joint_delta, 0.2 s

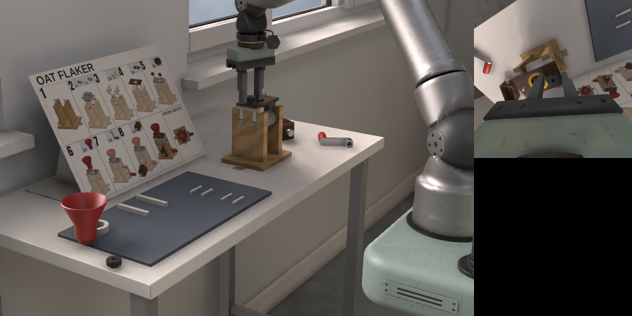R joints 34 37 24 78 -15 68 10, 604 -193 169, 0 0 -100, 32 95 0, 35. Torso joints 514. Camera -352 1343 647, 51 -79 -33, -84 -55 1

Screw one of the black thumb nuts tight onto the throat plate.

R538513565498455508234500
